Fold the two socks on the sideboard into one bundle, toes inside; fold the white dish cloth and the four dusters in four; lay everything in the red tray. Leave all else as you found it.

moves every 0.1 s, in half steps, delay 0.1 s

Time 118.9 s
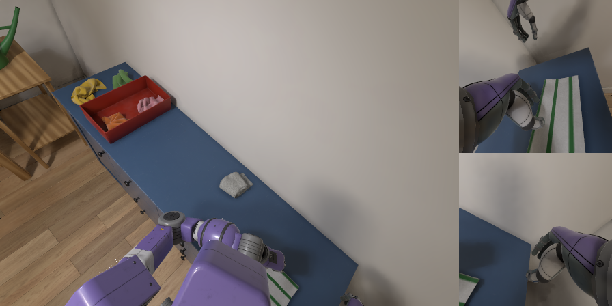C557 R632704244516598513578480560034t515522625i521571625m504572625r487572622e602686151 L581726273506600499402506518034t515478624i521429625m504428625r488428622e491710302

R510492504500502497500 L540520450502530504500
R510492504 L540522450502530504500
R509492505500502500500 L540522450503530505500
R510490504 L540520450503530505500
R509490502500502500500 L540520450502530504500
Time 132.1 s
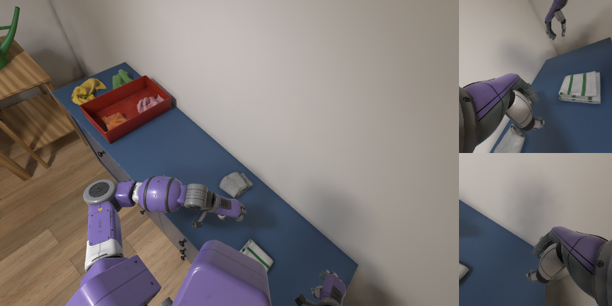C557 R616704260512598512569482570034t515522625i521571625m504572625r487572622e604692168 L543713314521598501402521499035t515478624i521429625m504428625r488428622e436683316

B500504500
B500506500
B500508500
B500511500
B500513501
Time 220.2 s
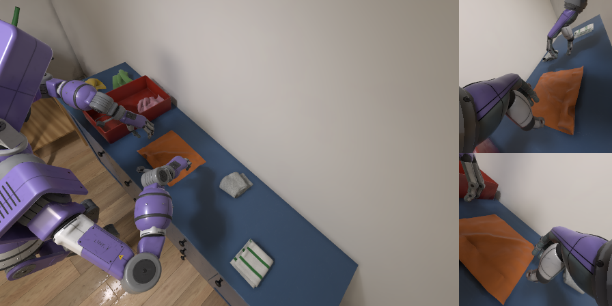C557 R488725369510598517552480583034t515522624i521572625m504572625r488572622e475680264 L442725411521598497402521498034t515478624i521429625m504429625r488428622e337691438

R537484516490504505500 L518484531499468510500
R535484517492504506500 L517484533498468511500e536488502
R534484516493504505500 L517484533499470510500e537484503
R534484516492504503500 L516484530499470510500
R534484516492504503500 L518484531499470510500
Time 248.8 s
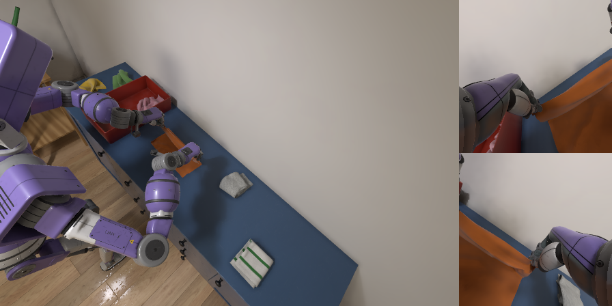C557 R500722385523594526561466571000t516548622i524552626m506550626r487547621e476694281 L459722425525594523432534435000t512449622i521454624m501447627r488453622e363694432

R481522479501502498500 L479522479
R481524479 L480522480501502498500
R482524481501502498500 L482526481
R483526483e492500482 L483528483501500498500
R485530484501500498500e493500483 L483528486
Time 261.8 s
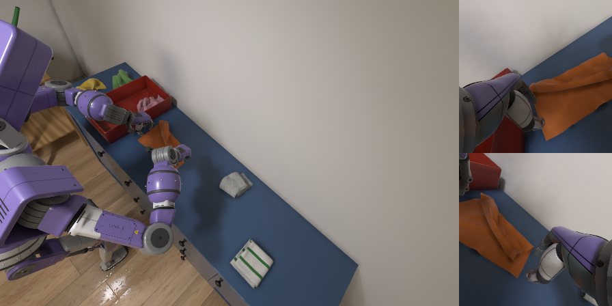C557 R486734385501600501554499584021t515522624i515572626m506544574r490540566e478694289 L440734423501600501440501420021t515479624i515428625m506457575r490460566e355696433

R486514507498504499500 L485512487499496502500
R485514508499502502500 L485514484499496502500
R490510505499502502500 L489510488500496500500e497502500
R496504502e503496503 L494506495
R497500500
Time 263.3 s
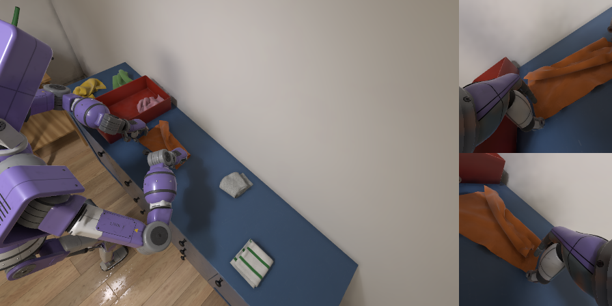C557 R482743387502600502557497582021t515522624i515572626m506544574r490540566e476698290 L434743419502600503443503418021t515479624i515428625m506457575r490460566e351700432

R500510500 L500510500
R500510500 L500508500
L500504500
hold
Lt500500501
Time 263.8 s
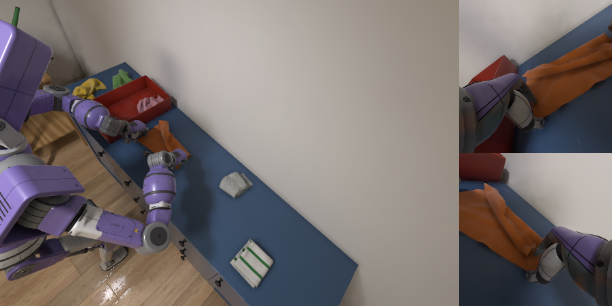C557 R483745387502600502557497582021t515521624i515572626m506544574r490540566e476699290 L434745419502600502443503418021t515479624i515428625m506457575r490460566e351701431

hold
Rt500503501i500496500 Lt500498501i499501501
Rt500505500i500494499 L502504501t500495500i499503501
R502506501i500494500 Lt500494500i500504500
Rt500507500i500494500 L502504504t500493500i500507500
R503506503t500506500 Li500507500
R503506503t500507500i500494500 L503504505t500493499
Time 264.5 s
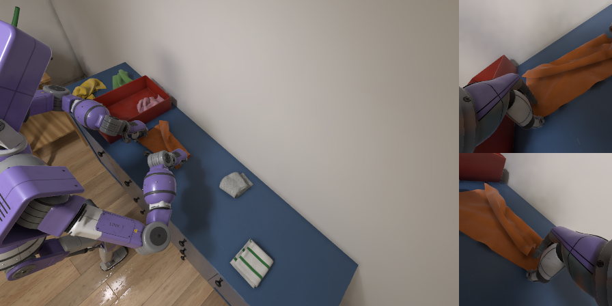C557 R483745387502600502557497582016t515523625i515565626m506543574r490540566e476699290 L434745419502600502443503418015t515475625i515433626m506457575r490460566e351701431

R505506504t500508499i500494500 Lt501492499i501507499
Rt500509499i501494500 L503504505t500493499i501507499
R502506504t500508499i501494500 Lt500495500i501506500
Rt500506500i501494500 L502504504t500495500i500504500
R503506503t500506500i500494500 L502504504t500495500i500504500
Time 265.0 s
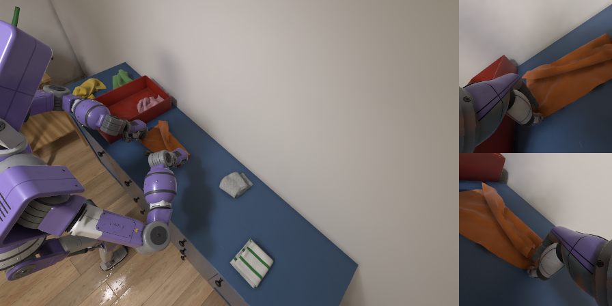C557 R483745388502600502557497582006t515529625i516557626m506543574r490540566e476699291 L435745420502600502443503418005t515469625i516442625m506457575r490460566e351701431

R503506503t501506500i501493499 L503504505t500493499i500505500
R503506503t500508499i501493498 Lt500492499i501505500
R503506503t500509499 L503504505i501506499
R503506503t500508499 Lt500495500i501506499
Rt500509499 Lt500495500
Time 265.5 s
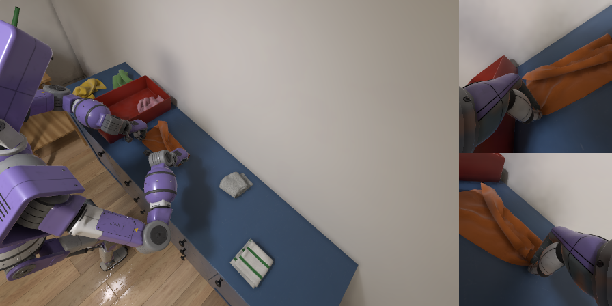C557 R483745388502600502557497582000t515534625i517550625m506543574r490540566e476699291 L435745421502600502443503418000t515463625i517448626m506457575r490460566e351701431

R502504501t500510499 L502502501t500494500i500504499
Rt500510499 Lt500492499
Rt501513496i501492497 L502502501t500491499
R502504501t503526489i504478490m500500497r500500497 L500500503t501491497i501507498m500500499
R502502501t505537481i507466481 Lt503478490i504521490m500500497r500500498
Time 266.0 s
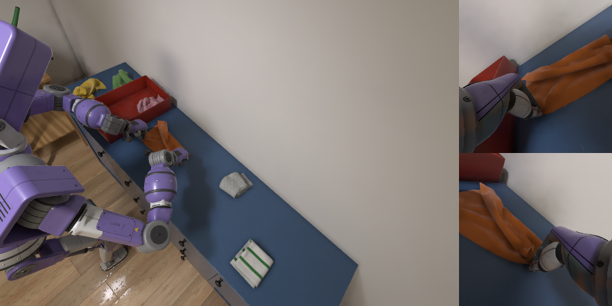C557 R483745388502600502557497582000t514538626i516552626m506543574r490540566e476699291 L435745421502600502443503418000t514460626i517450625m506457575r490460566e351701431

Rt505540479i507465479m500500497r500500497 Lt505465482i507533480r500500497
Rm500500497r500500497 Lt506461480i508535478m500500497
Rm500500497r500500497 Lm500500497r500500497
Rm500500497r500500497 Li507532479m500500497r500500497
Rm500500497r500500497 Lt510474486i504519486m500500497
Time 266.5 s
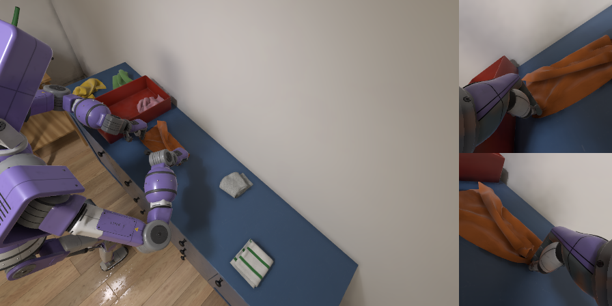C557 R484745388502600502557497582000t515538626i517551625m506544569r490540561e476699292 L435745421502600503443503418000t508448621i520465619m506456571r490460563e351701431

Rm500500497 Lm500500497r500500497
Rm500500497r500501498 Lt511476487i504517487m500500497
Rm500500497r500501498 Lm500500497r500499497
R500500500m500501498 L500498500m500500497
R502494501m500501498r500501499 L502492501i504517488m500500497r500499498
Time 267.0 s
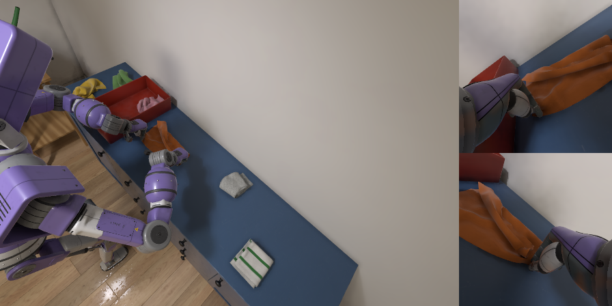C557 R484745388502600502557497582000t515538626i517551625m506544565r490541557e476699292 L435745421502600503443503418000t508446620i520467618m506454569r490459558e351701431

R502484501 L503484503m500500497r500499499
R502480501r500501499 L502480501r500499499
R503478503r500501499 L502480501i504519486r500499499
R502478504 L502480501r500499499
R500482503 L502482501t507512505i497484507m500503500r500500502e503486508
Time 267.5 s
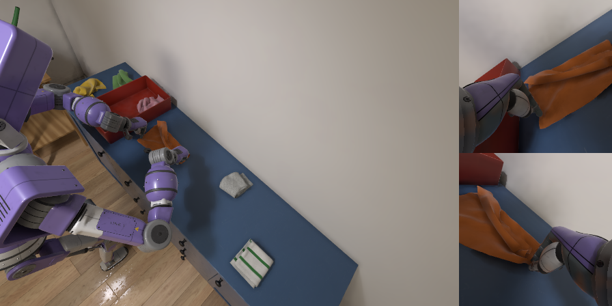C557 R484741389502600502557497582000t515538626i517551625m506545563r490543556e477698292 L435741421502600503443503418000t508446620i520465619m506452567r490458556e352700432

R502488501 L502488501t507512504i498482507m500504502r500502505
Lt506511503m500504504r500502507
R500500500 Lt507501500i501495503m500501501r500501503
Lt506503501i500493503
Lr500499499
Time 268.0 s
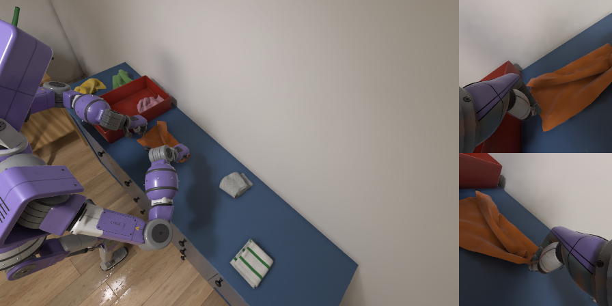C557 R484739389502600502557497582000t515538626i517551625m506545563r490543556e477697293 L436738422502600503443503418000t508451620i519459622m506456569r490459562e353698433

Lt505504501i500493503
Lr500500499
Lt504503501i501493503
hold
hold
Lt503504501
Li501494502
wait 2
Li501495502
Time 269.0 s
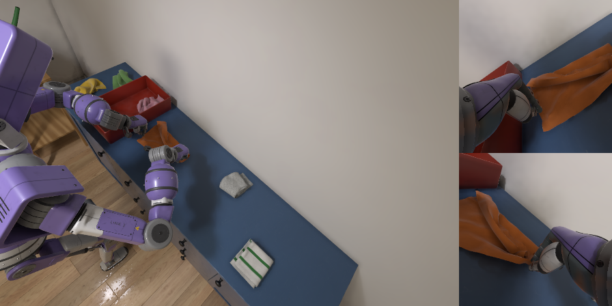C557 R484739389502600502557497582000t515538626i517551625m506545563r490543556e477697293 L436739422502600503443503418000t509452620i521455623m506456569r490459560e353698433

hold
hold
Lt502503501i501496502
hold
hold
hold
hold
hold
hold
hold
hold
hold
hold
hold
hold
Lt502501501
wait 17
Li500499500
hold
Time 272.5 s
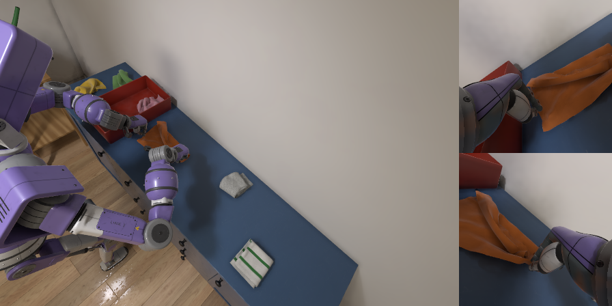C557 R484739389502600502557497582000t515538626i517551625m506545563r490543556e477697293 L436739422502600503443503418000t510453620i521453625m506456569r490459560e353698433

hold
hold
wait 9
L498502499501502498500t502504501i500497501r500500501
L500506497501504498500t502514503i500489503m500501502r500501503
L501508496500504500500t501524503i499478504m500501505r500501505
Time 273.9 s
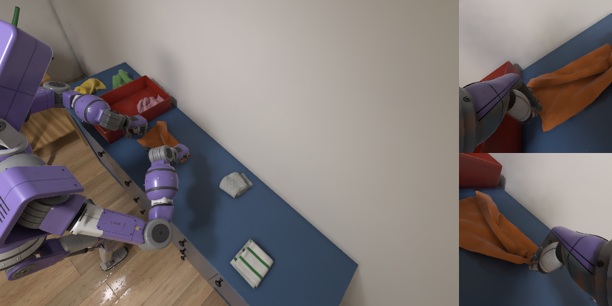C557 R484739389502600502557497582000t515538626i517551625m506545563r490543556e477697293 L436739422502600503443504418000t510454620i521452625m506456569r490459561e352698433

L501508496500504500500t502524502i498479502m500500505r500501505
L500508494500504500500i497483500r500500503
L500506494501504498500t502507500i498492498
L501506496501504498500i498496499m500500501
L501506496t501500501i497499499
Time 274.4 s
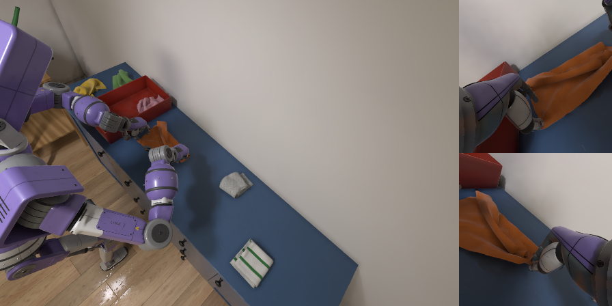C557 R484739389502600502557497582000t515538626i517551625m506545563r490543556e477697293 L436741420503600504439505421024t513480623i518426626m506456574r490460566e351699433

L501508496500504500500t501500501
L500506494
L500504497500502500500
Lt501499500i499501499
hold
